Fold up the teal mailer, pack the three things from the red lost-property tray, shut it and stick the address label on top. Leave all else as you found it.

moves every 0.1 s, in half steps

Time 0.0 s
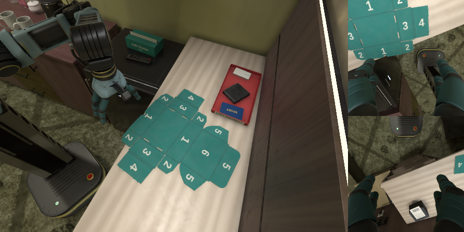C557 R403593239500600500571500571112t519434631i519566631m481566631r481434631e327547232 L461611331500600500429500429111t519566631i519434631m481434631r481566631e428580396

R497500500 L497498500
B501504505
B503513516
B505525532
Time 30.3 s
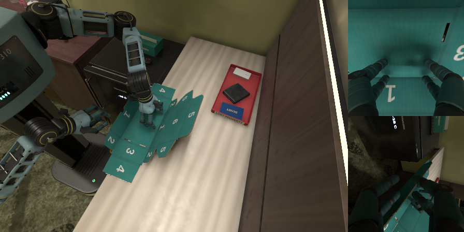C557 R436650342548562562538422549024t519480631i519520631m481520631r481480631e362640254 L486663351519598493536500593067t518542631i519458631m481458631r481541631e454604428

R532462434512500511500 Lt500499500
R545462417514498515500
R559470407514498515500 Li500502500
R569482404514500515500
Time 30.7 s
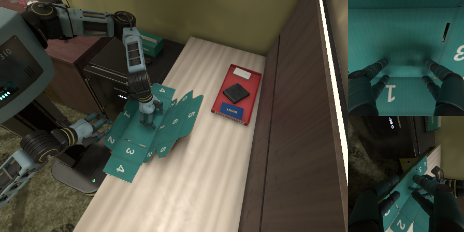C557 R441644331543561566543421544024t519480631i519520631m481520631r481480631e363634247 L486663351519598492536500593067t518542631i519458631m481458631r481541631e454604429

R575498406514500515500 Lt500498500
R579510409514500515500
R583522414514500515500
R585532418514500515500 Lt500498501i500502501
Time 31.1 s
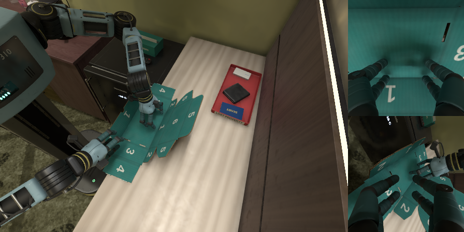C557 R456644313536558572551423537024t519480631i519520631m481520631r481480631e367631246 L486664351519598492536500593068t518542631i519458631m481458631r481541631e454604429

R585542423513500516500
R586548428513500516500
R581552438514500518500
R573554449516500519500
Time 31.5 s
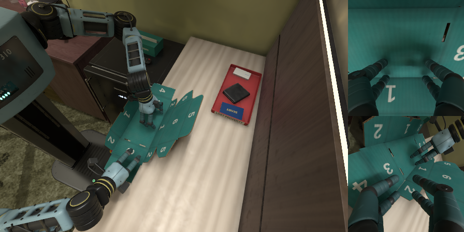C557 R469651301531555577558425531024t519480631i519520631m481520631r481480631e379630252 L486663351519598493536500593068t518542631i519458631m481458631r481541631e454604429

R556550463516500519500
R540540482512500518500
R526526511506500512500
R520512534 Lt500497501i500503501
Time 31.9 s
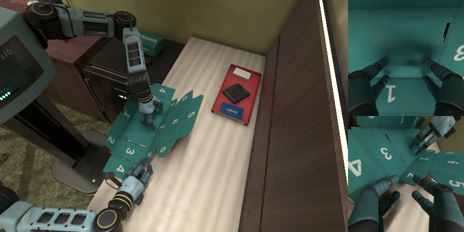C557 R478658295524550583566429524024t519480631i519520631m481520631r481480631e390626259 L486663351519598493536500593068t518542631i519458631m481458631r481541631e454604429

R511504543
R503498541
R486492534
R471484531 Li500503501
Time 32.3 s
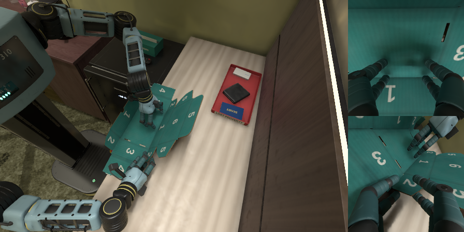C557 R480659302524551583567429524024t519480631i519520631m481520631r481480631e390628261 L486663351519598493536500593067t518542631i519458631m481458631r481541631e454604428

R461478531
R458478534
R462482539502500501500 Li500503501
R467486546m500501500 L498518503
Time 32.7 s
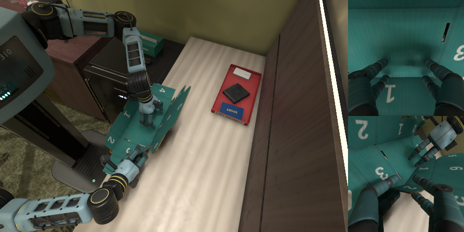C557 R474655307524551583567430524024t519480631i519520631m481519631r481480631e383631258 L486663351519598493536500593067t518542631i519458631m481458631r481541631e454604429

R477490553 Lt500497500
R487494557
R501496557m500502500
R512500555
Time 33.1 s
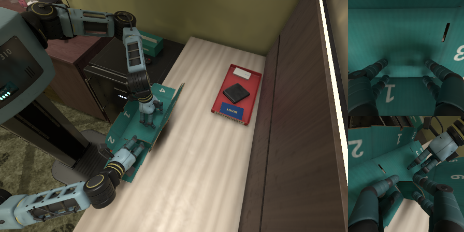C557 R470654317524551583567430523024t519480631i519520631m481519631r481480631e382634259 L486663351519598492536500593067t518542631i519458631m481458631r481541631e454604429

R523504551
R531508546
R534512539m500502501 Lt501497500
R530512526
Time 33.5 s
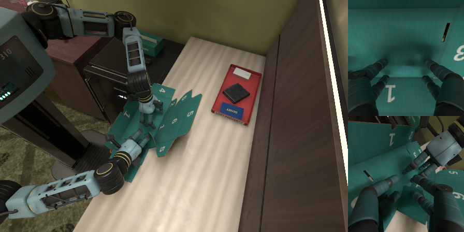C557 R475655325524550583567430523024t519480631i519520631m481519631r481480631e387633264 L486663352519598492536500593067t518542631i519458631m481458631r481541631e454604429

R507502505
R480488480e483496476 Li500504501
R464482457
R463482439
